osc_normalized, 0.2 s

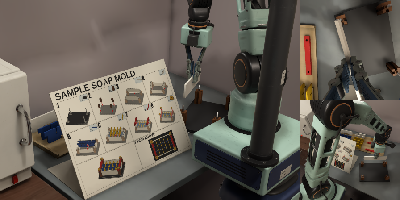R 406 -208 160, 1 0 -100, -93 -38 -1, 5. Base. Camera -543 996 796, 62 -65 -43, -71 -70 3

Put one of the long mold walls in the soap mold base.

[-0.008, 0.004, -0.150, 0.000, 0.000, 0.000, 1.00, 0.000, 0.000, 0.000]
